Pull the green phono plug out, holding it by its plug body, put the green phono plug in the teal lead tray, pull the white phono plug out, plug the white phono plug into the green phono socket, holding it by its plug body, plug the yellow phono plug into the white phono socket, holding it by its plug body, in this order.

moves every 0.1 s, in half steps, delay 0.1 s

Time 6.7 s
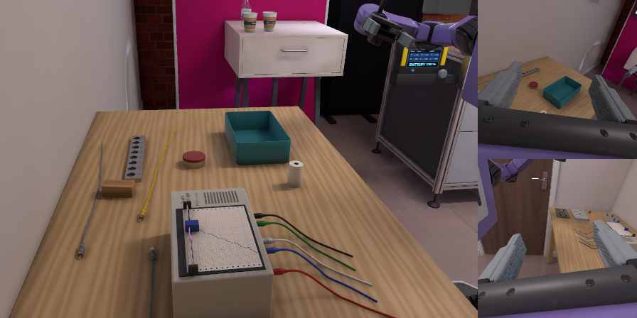C525 R601544532503507400406468494094e668557632 L585515446425507566566502575094e684553365

hold
B504500503
B513500511
B525500521
B537501531
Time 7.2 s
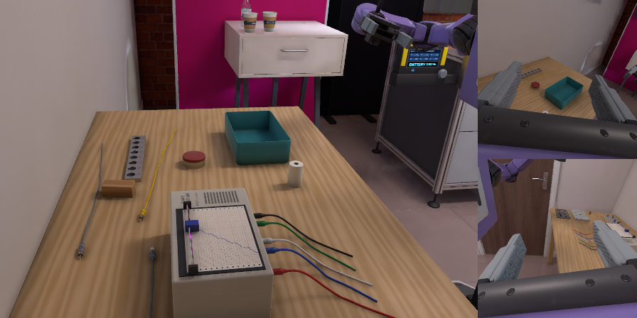C525 R596543530506507400406467492094e659557630 L583514443423507564564503577094e683553365

L490504497 B548502541
R494502496 B556502547
L498502496 B561503550
B564503553
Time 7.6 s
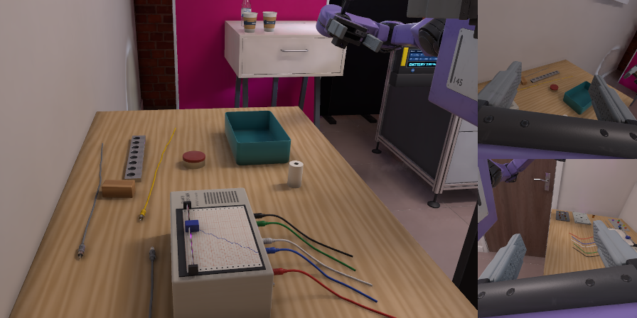C525 R569544513520507402408467479094e619557622 L568515425415507553553502585094e679553362

B564503554
B562503550
B557503547
B549502540
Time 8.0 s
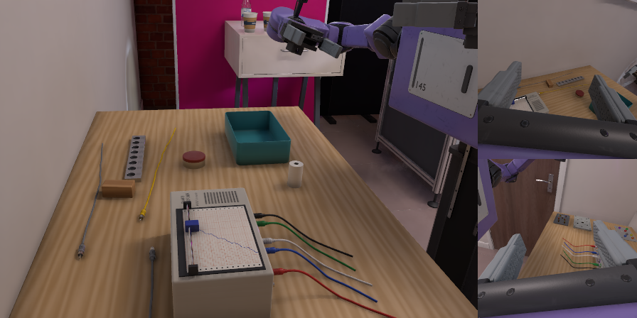C525 R541544490535507407412468465094e574557606 L554515403408507539539502592094e674553358

B539502531
B528501522
B515501511
L504496506
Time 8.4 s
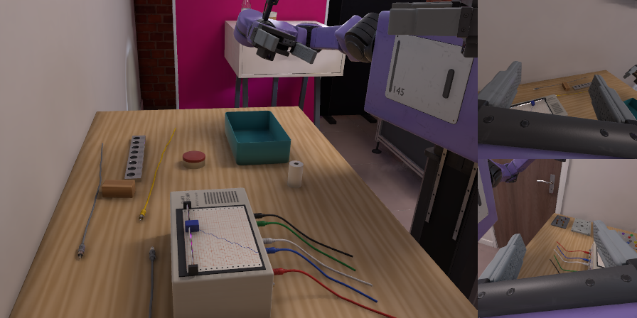C525 R530544477541507409415468459094e554557596 L548515392406507532533502595094e671553356

hold
hold
hold
hold
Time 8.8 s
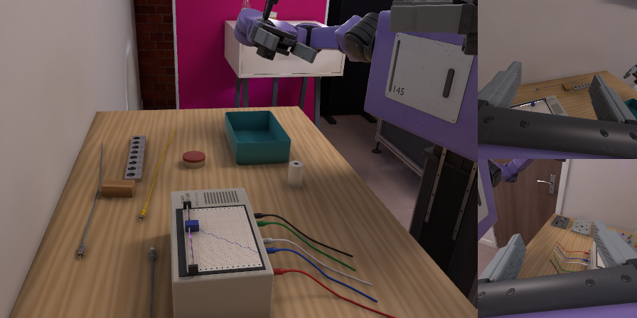C525 R531544478541507409415467459094e555557596 L549515393406507532533502595094e671553355

hold
hold
hold
hold
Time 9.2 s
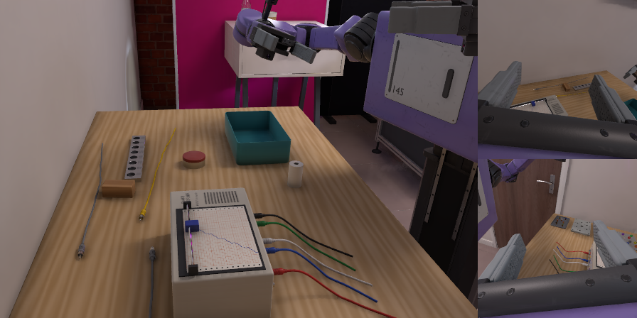C525 R531544478541507409415467459094e555557596 L549515393406507532533502595094e671553355

hold
R484498501502504506460 B500500500
R470498502505508512460
R458496505507512518460
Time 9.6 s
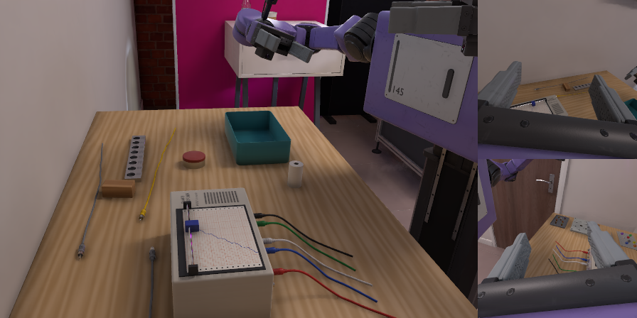C525 R529543478539509409415466460054e554556596 L549515392406507532532502595094e671553355

R454496505507514520464
R450496504508516522500
R446496504508518522500
R434496505510522527500
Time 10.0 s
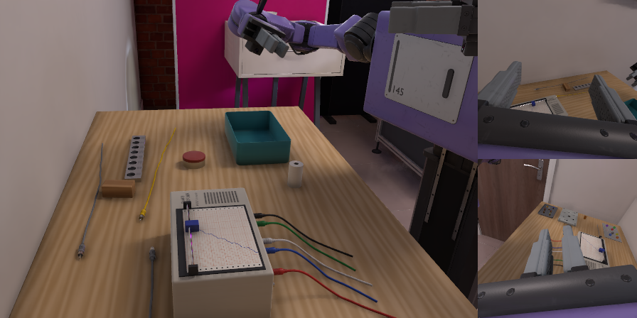C525 R520543479530517406416457466018e553555595 L549515392406507532532502595094e671553355

R424496505512526531500
R416496504514528533500
R414496502514530533500
R416498500514532533500
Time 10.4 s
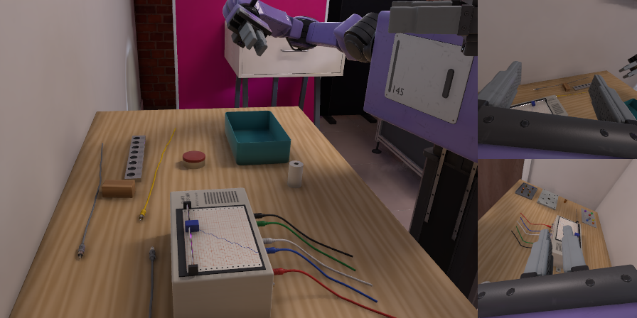C525 R507542480511528405421445474018e551551595 L549515392406507532532502595094e671553355

R418498498512534533500
R422502498512536531500
R425504493512538529500
R431508491512540527500
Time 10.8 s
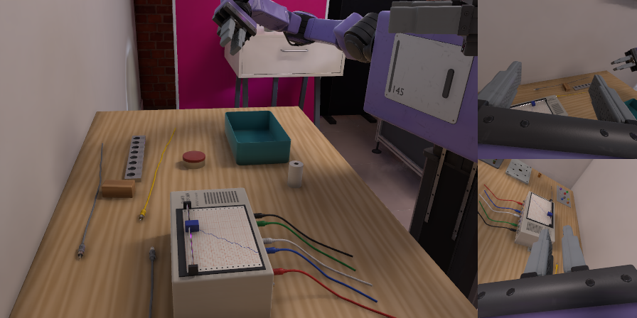C525 R493543479487535407428432485018e549548594 L549515392406507532532502595094e671553355

R437510485512542525500
R442514480510542523500
R450518476508544522500
R462524471503546516500
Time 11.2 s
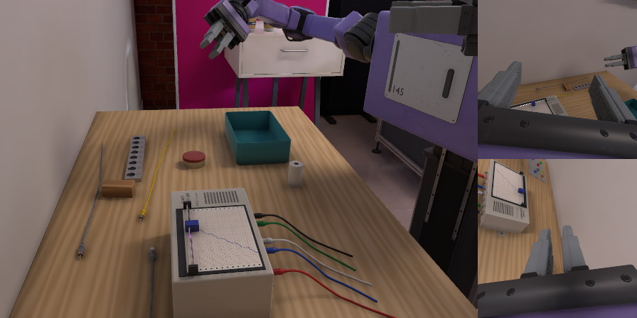C525 R483545476460537416436423497018e546543593 L549515392406507532532502595094e671553355

R475530464501546512500
R489534457496548506500
R503540452494548502500
R514542447488548499500
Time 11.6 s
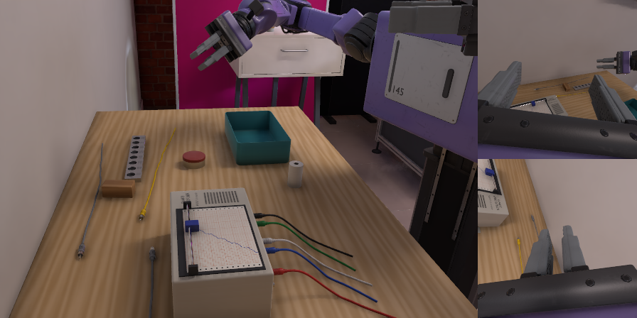C525 R480551470437535430441420513018e540535588 L549515393406507532532502595094e671553355

R526544444486546495500
R536548441481544491500
R544552441479542487500e423442381
R550554440477540484500
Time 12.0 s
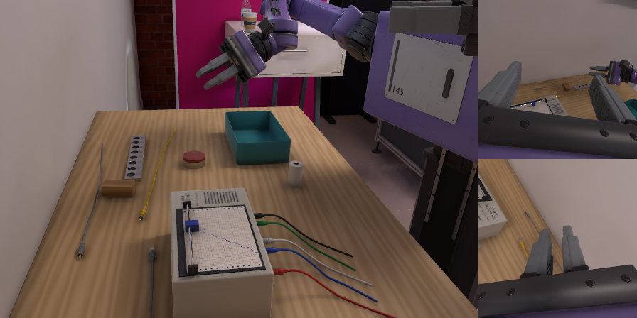C525 R485559460423533446444425535018e528523572 L549515392406507532532502595094e671552355

R554556442475538482500
R556556444475536482500
R558556446474536480500
R560554446474536480500
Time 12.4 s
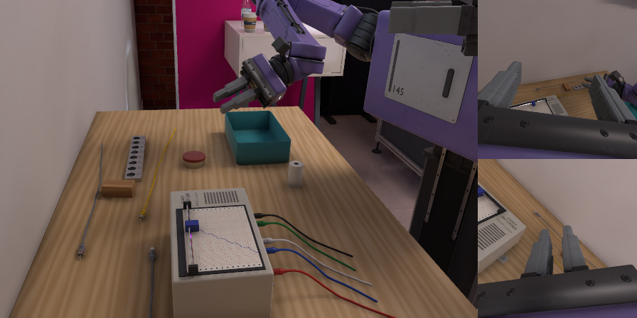C525 R494568450416535458446438557018e519518548 L549515392406507532532502595094e671552355

R560554447472534478500
R559552450472532478500
R557552454472532478500
R555552456472532478500
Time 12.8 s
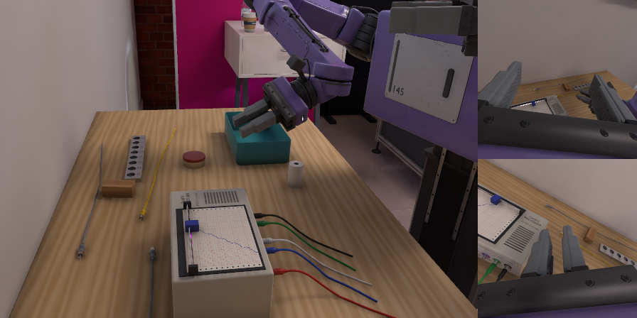C525 R504577442414540469452455576018e516519526 L549515392406507532532502595094e671552355

R553550458470532478500
R551548460470532476500
R547546462470530476500
R546546465472530476500
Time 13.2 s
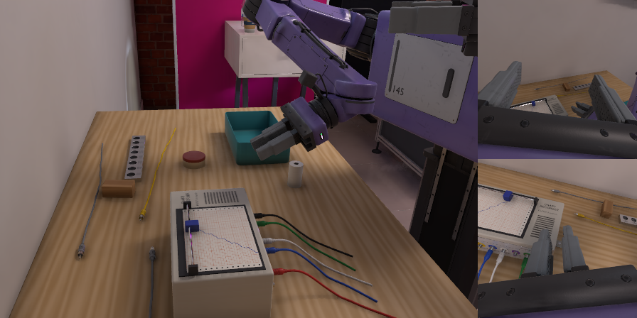C525 R512585435415547478463476590018e516525511 L549515392406507532532502595094e671552355

R542544467472530478500
R540542467472530478500
R536542469474528480500
R534546467481520485500
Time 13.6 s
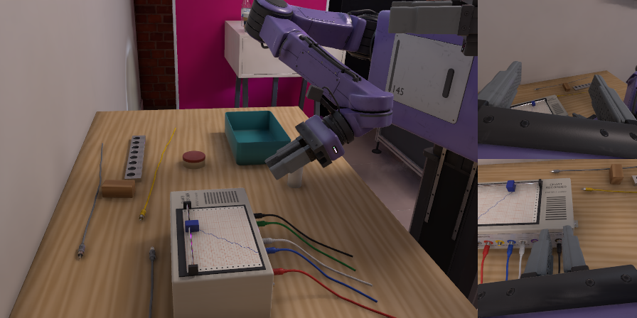C525 R519593429418555485478494597018e518533502 L549515392406507532532502595094e671552355

R530550466489512491500
R520548470
R509540479
R501524490
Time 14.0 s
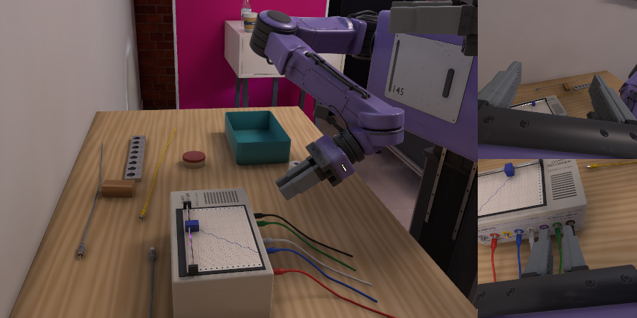C525 R523601424419558487483500599018e520540495 L549515392406507532532502595094e671552355

hold
hold
R500500500
hold
hold
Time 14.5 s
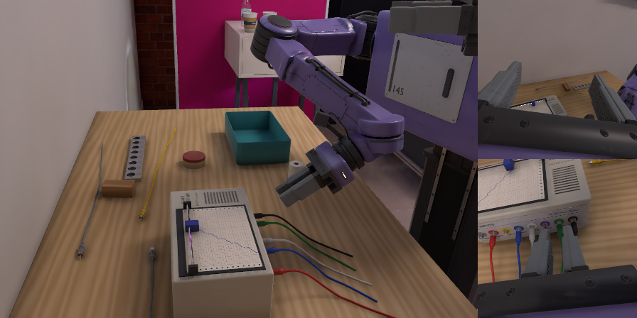C525 R523602424419558486483500599018e521541495 L549515392406507532533502595094e671552355

R494510498
R488520499498500500500
R482532497
R476538498
R470542496
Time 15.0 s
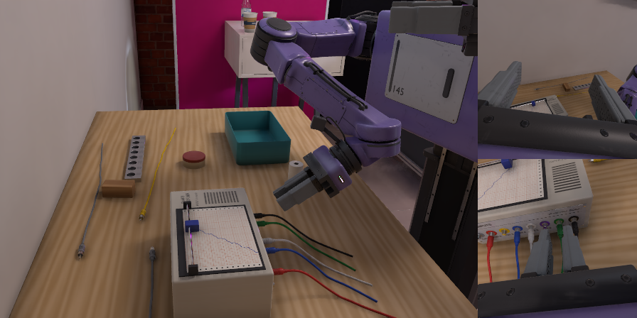C525 R521606423419558486483500599018e520544495 L549515392406507532532502595094e671552355

R468542496
R466538496
R468534496
R472526496
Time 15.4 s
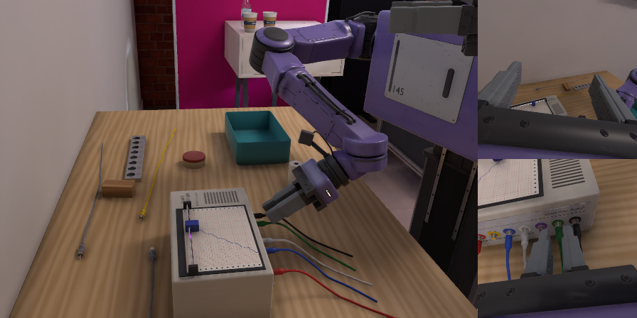C525 R515612423419557486483500599018e519549497 L549515392406507532532502595094e671552355

R478518498
R486508497
R494504498
hold
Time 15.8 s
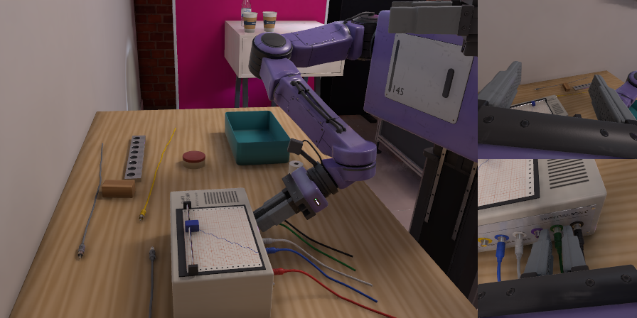C525 R512615422419558486483500599018e519551498 L549515392406507532532502595094e671552355

R500500500500502500482
hold
hold
hold
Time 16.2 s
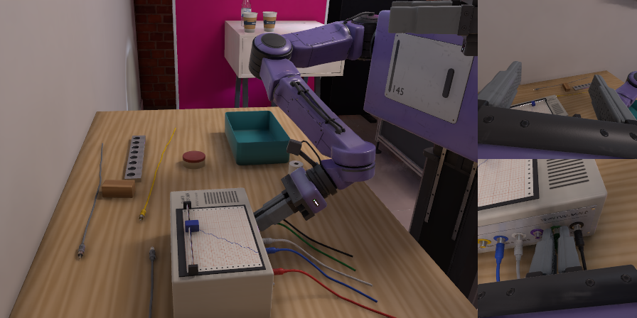C525 R512615422419558487484500599010e519551498 L549515393406507532533502595094e671552355

hold
R506498500
R512498501500498498500
R520498503
R526498504
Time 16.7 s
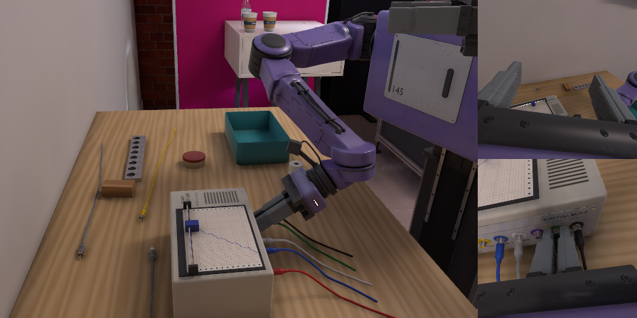C525 R512615422419558486484501599010e519551498 L548515392406507532533502595094e671552355

R534498506500500500500
R536500505
R522500502500500502500
R508502501
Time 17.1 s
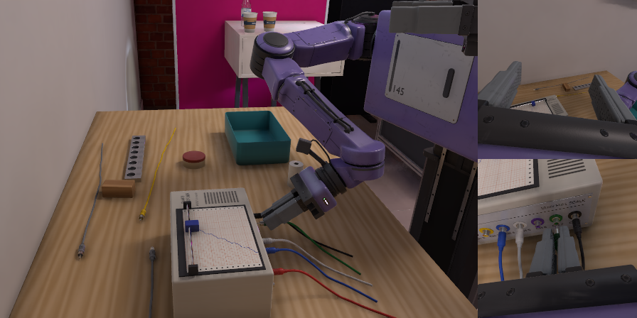C525 R517615423419557486483501599010e520551496 L550515392406507532532502595094e671552356

hold
hold
hold
hold
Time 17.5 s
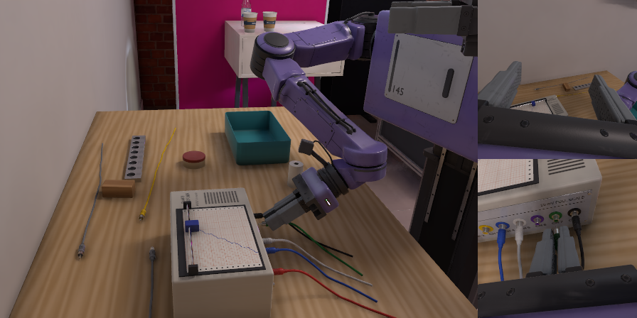C525 R517615423419557486483500599010e520550496 L549515392406507532532502595094e671552356

R504484502
R508466503
R513432507500496500500
R511402515500490500500
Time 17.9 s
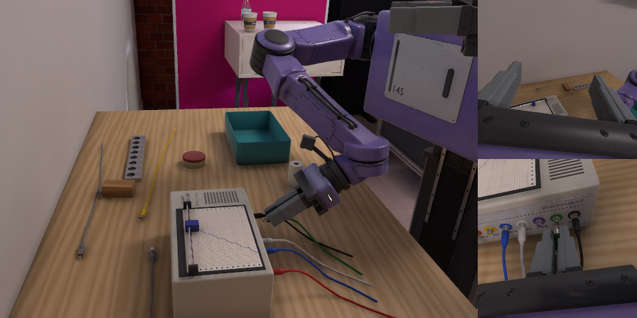C525 R518611423419557486483500599010e520547496 L549515392406507532533502595094e671552355

R498380524500478500500
R481374536500470500500
R461378549500464500500
R448386560500462502500
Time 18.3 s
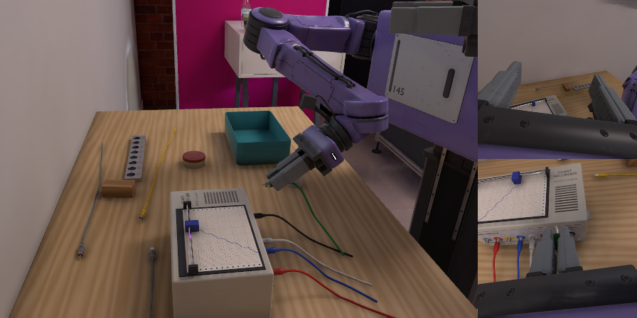C525 R516590428423558473468501595010e514536511 L549515392406507532533502595094e671553356

R439400571500462502500e481492682
R434412581500462502500
R430424591500462502500
R431436601498462502500
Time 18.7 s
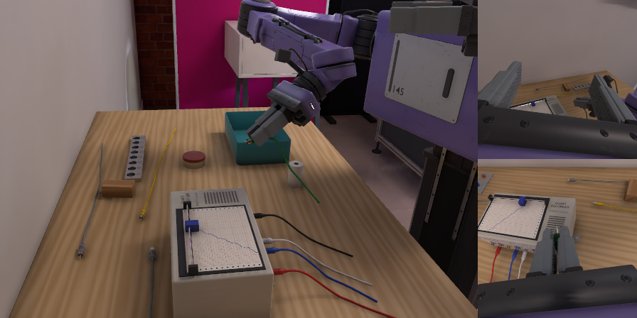C525 R505575441430557457447500585010e513535543 L549515392406507532533502595094e671553356

R438448611498462500500
R442458616500462500500
R451466624500462500500
R459472629500462500500
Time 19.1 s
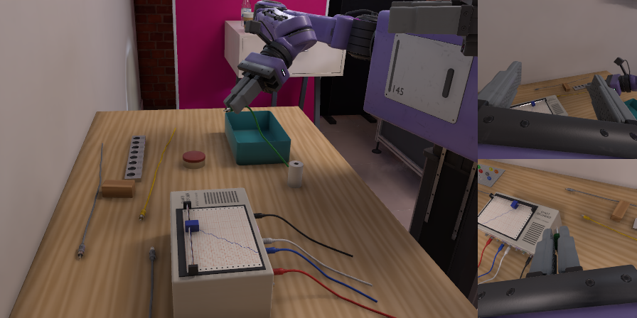C525 R495567460442558443430500571010e527540575 L549515393406507532533502595094e671553356

R471480632498462500500
R482486636498462500500
R492492639498462500500
R500498640498462500500
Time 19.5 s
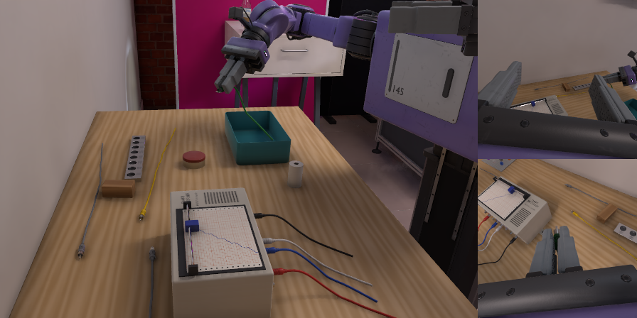C525 R492565483456557431416500554010e552544596 L549515393406507532533502595094e671553356

R510502640500462500500
R520506639500460498500
R530510638500460498500
R538514636500458498500e585522510
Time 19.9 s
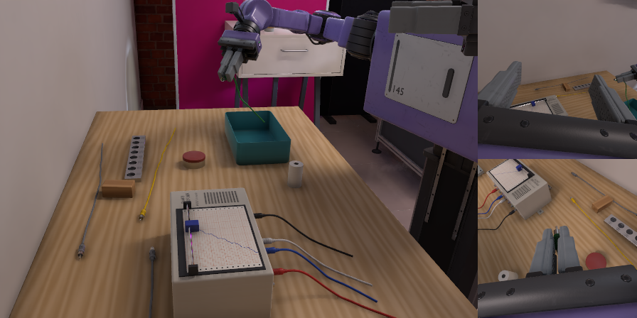C525 R494565507471557423406499535010e573549602 L549515392406507532533502595094e671553356

R546516631500460498500e573510505
R547516621500462498500
R541514597500468498500
R531510568500476498500
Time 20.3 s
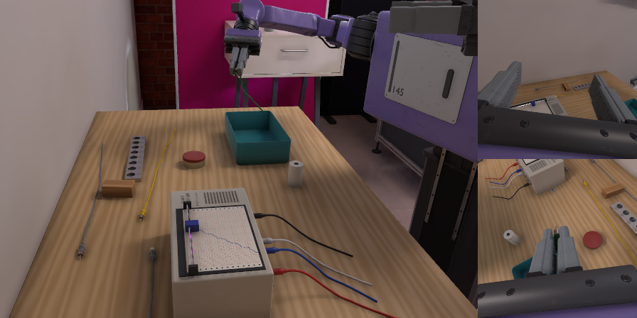C525 R501567527487557419401499515010e585551603 L549515393406507532533502595094e671553355

R519508537
hold
hold
hold
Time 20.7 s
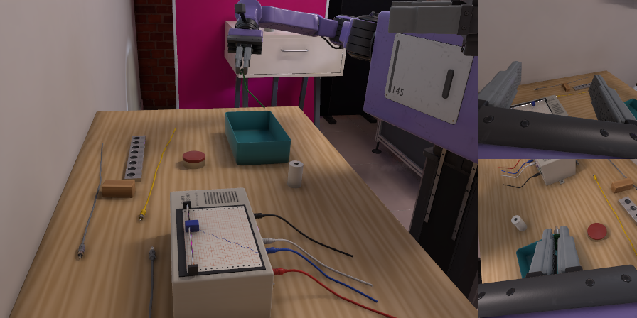C525 R503568532492557418400499509010e586551603 L549515392406507532533502595094e671553355

hold
R500500502
R502508502
R506522504504500500500
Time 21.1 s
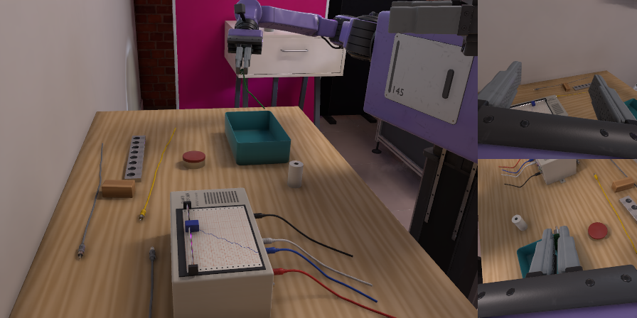C525 R503569532493557418400500509010e586551603 L549515392406507532533502595094e671553355

R514550503506500500500
R523582506512500497500
R527610508514500497500e526492498
R527630508518500499500e522490498
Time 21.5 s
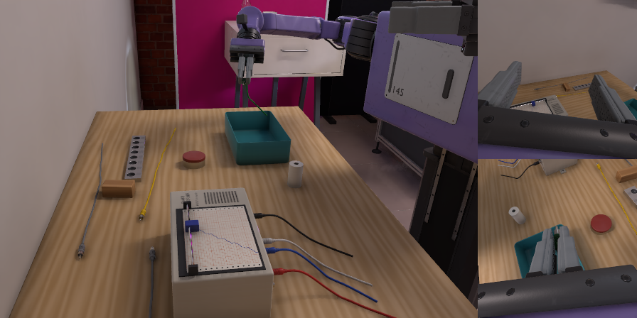C525 R506580533493561421400500509010e590551602 L549515392406507532533502595094e671553355

R525640508520500499500e510486499
R521644509520500499500
R515638507516500499500
R508630505510500499500
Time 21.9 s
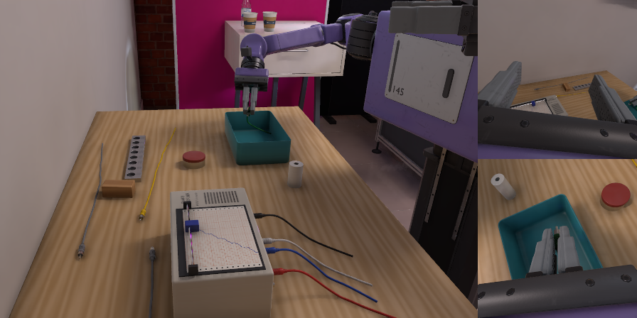C525 R510604534494569428400500508010e590550603 L549515392406507532532502595094e671553355

R504612504506500500500
R502590502
R502566500
R502544500e484498501
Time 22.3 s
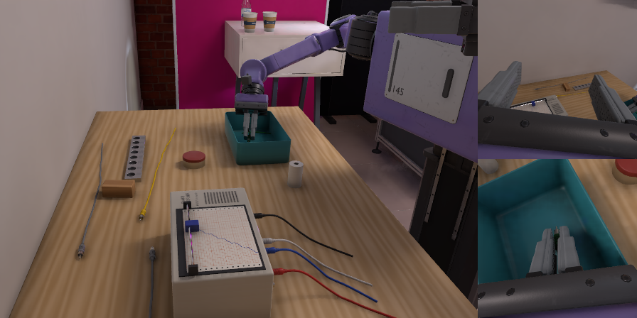C525 R510621534494570429400500508010e586552603 L549515393406507532533502595094e671553355

R500526500500500500514e488498501
hold
R500504500
hold
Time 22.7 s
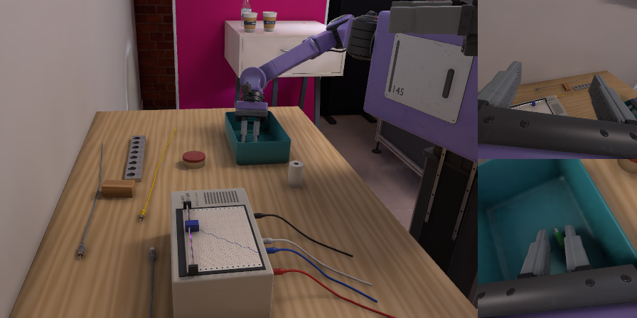C525 R510624534494570429400500508024e584552603 L549515392406507532533502595094e671553355

hold
hold
hold
hold
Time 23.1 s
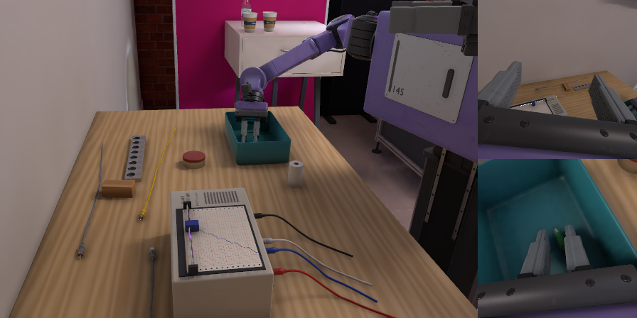C525 R510624534494570429400500508024e584552603 L549515392406507532533502595094e671553355

hold
R500486506
R501468512
R501440520
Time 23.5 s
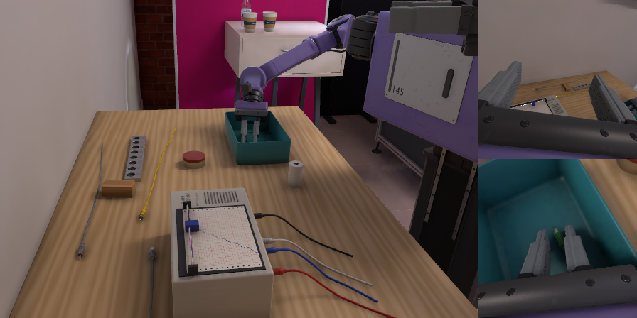C525 R510622535494570429400500508024e586552603 L549515392406507532533502595094e671553355

R504416526
R504392530
R504376528500500500500e540482497
R502364528e534478498
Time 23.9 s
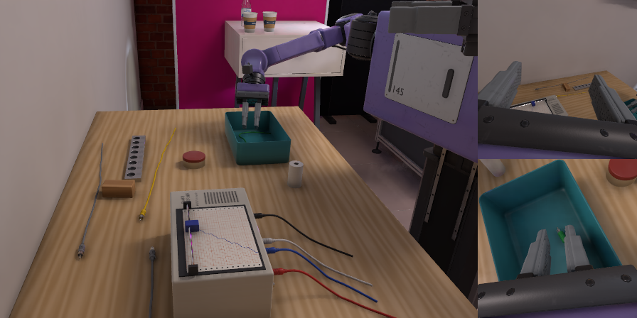C525 R511606540494571429400500509024e593549602 L549515392406507532533502595094e671553355

R502360524e526482498
R501362520e514482499
R501370516
R501396510
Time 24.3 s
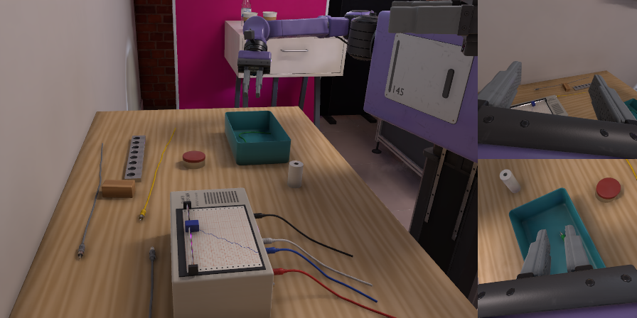C525 R511583544494571430400500509024e596546602 L549515392406507532532502595094e671553355

R500424504
R500456500
hold
hold
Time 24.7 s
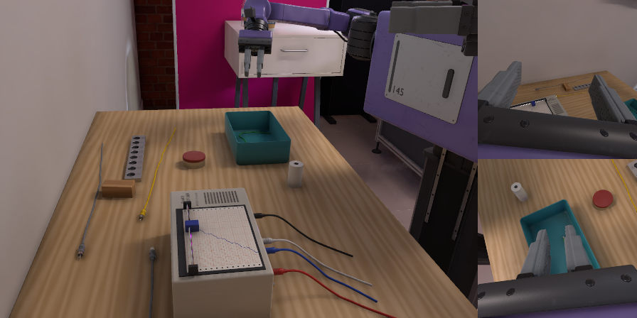C525 R511573544494571429400500509024e595546602 L549515392406507532532502595094e671553355

hold
R500500500
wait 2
R500506498504500498500
R498512494507500491500
R495522488515502487500e468492502
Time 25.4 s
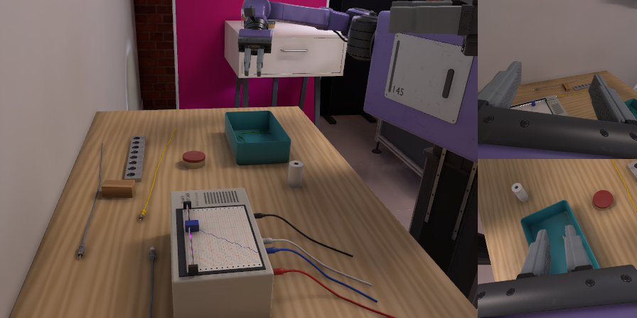C525 R511574544495572430400501508024e594545602 L549515393406507532533502595094e671553355

R491532485523502480500e450496504
R487544481530504476500e436494505
R484552477538506473500e422494506
R480556473546510473500e408494501
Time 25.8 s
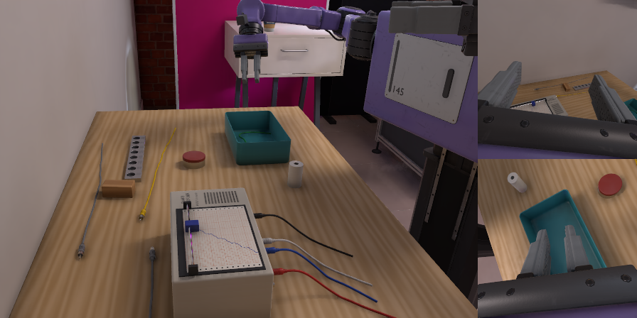C525 R509581541504582443401513511024e585544603 L549515392406507532532502595094e671553355

R476560470552514476500e395494492
R467560466559518482500e385496486
R461560461563522489500
R454556453566528497500
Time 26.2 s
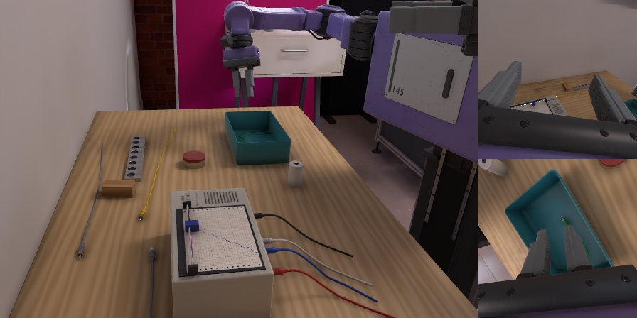C525 R504591536511595471405519526024e566544601 L549515393406507532532502595094e671553355

R448550442565532509500
R443542428562536524500
R441534412555538536500
R444526394546540549500
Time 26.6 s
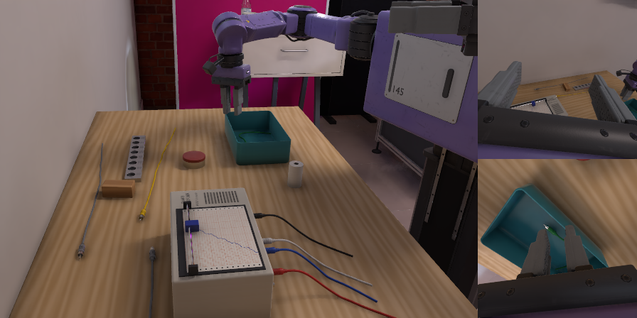C525 R495599525500600506412497548024e543544590 L549515392406507532532502595094e671553355

R449516375532540560500
R458506359517540567500e393524383
R471498346501538572500e405526373
R486490335485536571500e420532371
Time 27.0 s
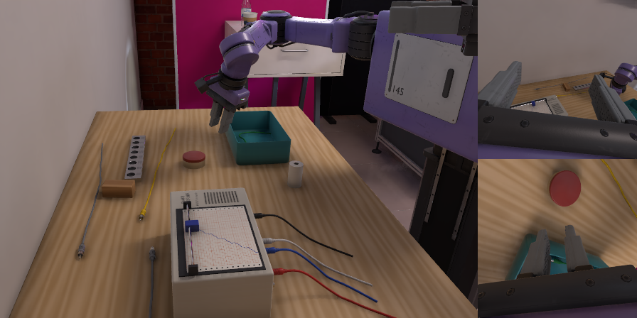C525 R488601502469592524433461564024e524547571 L549515392406507532532502595094e671552355

R502484327473534570500e432530367
R519476326461530567500e446528368
R536474331450526560500e463532370
R549468342444520552500e476530383
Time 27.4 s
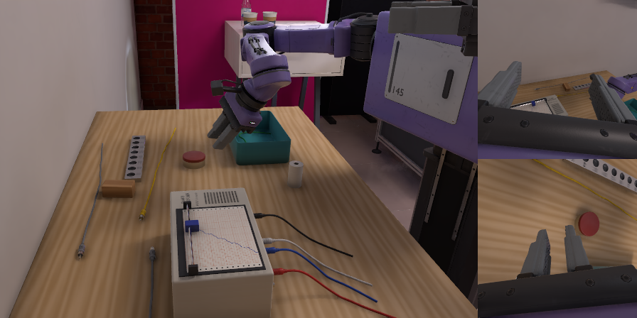C525 R490598474439578516464455582024e514552548 L549515392406507532532502595094e671553355

R558466355441516544500e486528391
R563468371440514536500e493524400
R562470389444510528500e500520412
R557472408451508520500e503520428
